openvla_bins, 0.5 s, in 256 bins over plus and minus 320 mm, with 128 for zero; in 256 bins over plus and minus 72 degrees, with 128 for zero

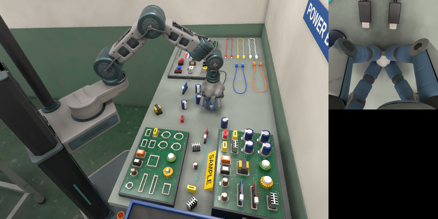R 234 -17 1033, 11 73 68, 44 57 -69, 15, tips 0 -17 154, 17 0 155, 0 17 155, -17 0 155. Base. Camera 1531, -12 -73 -68

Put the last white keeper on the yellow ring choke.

112 127 97 128 127 127 0 128 128 128 128 128 128 128 128 128 128 128 128 128 128 128
